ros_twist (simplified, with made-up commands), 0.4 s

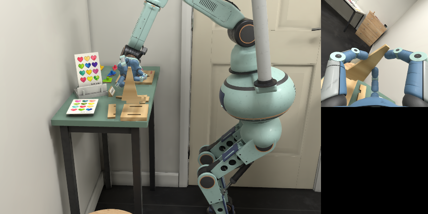R 402 370 158, -17 98 -8, 96 19 21, 44, tips 0 -25 134, 27 17 133, -27 18 133. Camera 124 1626 586, 12 -91 -39, -99 -12 -1

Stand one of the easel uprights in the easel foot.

twist: {linear: {x: 0.008, y: 0.031, z: -0.044}, angular: {x: 0.13, y: 0.16, z: -0.15}}
gripper: {position: 0.040}
thumb: {thumb_x: 0.000, thumb_y: 0.000, thumb_z: 0.000}
index: {index_x: 0.000, index_y: 0.000, index_z: 0.000}
middle: {middle_x: 0.000, middle_y: 0.000, middle_z: 0.000}
